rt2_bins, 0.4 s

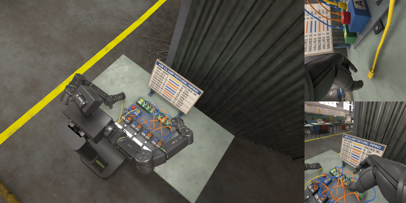R 372 -421 435, -15 55 -82, 97 26 0, 14, tips 13 21 105, 13 58 105, 6 36 62, -8 33 56, -18 33 50. L 438 100 44, 51 47 -72, -68 73 0, 14, tips 13 -21 104, 12 -58 105, 6 -36 63, -8 -34 56, -18 -33 50. Base. Camera -108 -485 1652, 38 19 -90, 62 -78 10

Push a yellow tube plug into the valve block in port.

0 128 128 128 128 128 128 210 128 128 128 128 128 128 128 128 128 128 128 128 128 128 128 128 127 124 128 128 128 210 128 128 128 128 128 128 128 128 128 128 128 128 128 128 128 128 128 128
